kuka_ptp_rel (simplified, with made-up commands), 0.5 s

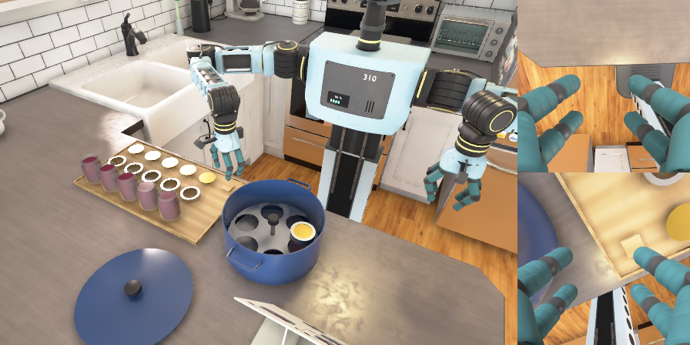R joints 81 71 -81 123 -92 91 -9, 400 -264 136, 1 1 -100, -49 -87 -1, 49, tips 19 -33 131, 19 32 131, -19 33 131, -19 -32 131. L joints 120 86 -103 135 -76 101 -43, 329 298 220, 0 0 -100, -5 -100 0, 38, tips 18 27 131, 19 -27 131, -19 -27 131, -19 27 131. Torso joints 785. Base. Camera 1035 180 754, -68 -36 -64, -48 88 1

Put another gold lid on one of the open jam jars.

R: PTP_REL {A1 -7.20, A2 15.21, A3 -3.20, A4 -0.75, A5 -3.84, A6 -10.43, A7 -35.10}
R: GRIP(50.4)
L: PTP_REL {A1 -0.04, A2 -0.07, A3 -0.03, A4 -0.09, A5 -0.03, A6 -0.04, A7 -0.03}
L: GRIP(37.8)
